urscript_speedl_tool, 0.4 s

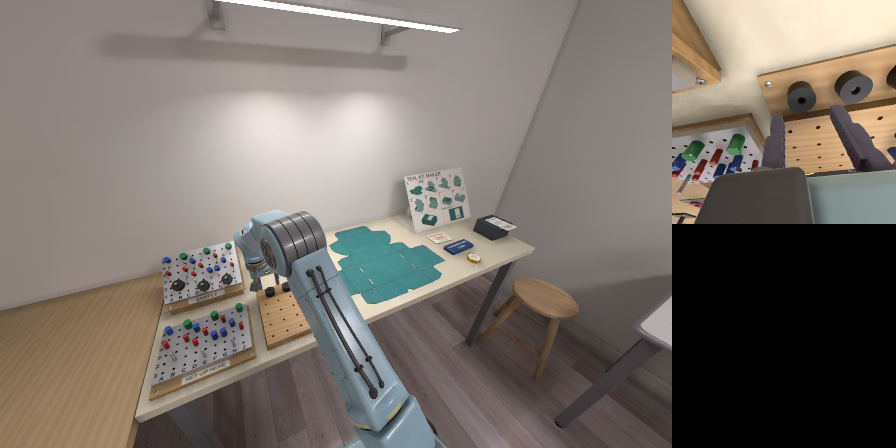R -255 570 563, 0 100 0, 91 0 42, 46. Camera 609, 0 50 87, 100 0 0

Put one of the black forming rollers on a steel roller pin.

speedl(in_tool([0.003, 0.003, 0.032, 0.00, 0.00, 0.00]), a=5)
rq_move(91)
